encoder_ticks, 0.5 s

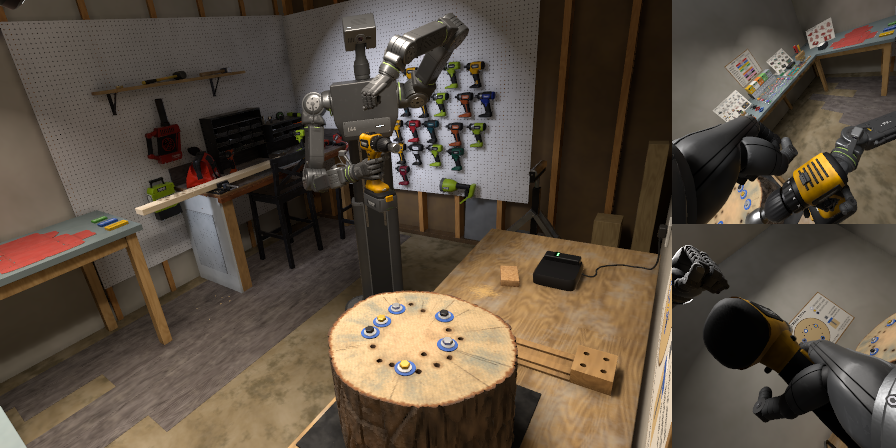R joints 14 8 -25 100 -76 31 -172, 501 60 1230, -13 97 21, 98 8 20, 29, tips 29 20 94, 18 84 100, 5 38 76, -8 29 69, -25 42 67. L joints 139 24 -131 88 -20 48 155, 517 25 1384, -15 -9 -98, -50 87 0, 0, tips 29 -55 86, 17 -35 54, 5 -34 54, -8 -32 49, -19 -31 46. Torso joints 922. Base. Camera 1829 27 1566, -92 -11 -38, -7 99 -12
2211,2135,1768,3187,1182,2398,94,29,29,20,94,18,84,100,5,38,76,-8,29,69,-25,42,67,3629,2317,555,3044,1817,2597,3809,0,29,-55,86,17,-35,54,5,-34,54,-8,-32,49,-19,-31,46,922,0,0,2048

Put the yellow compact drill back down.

2217,2141,1765,3190,1174,2398,96,14,26,68,74,18,75,103,5,32,65,-9,36,38,-19,35,37,3630,2316,555,3046,1816,2595,3809,0,29,-55,86,17,-35,54,5,-34,54,-8,-32,50,-18,-31,46,923,-64,107,1927
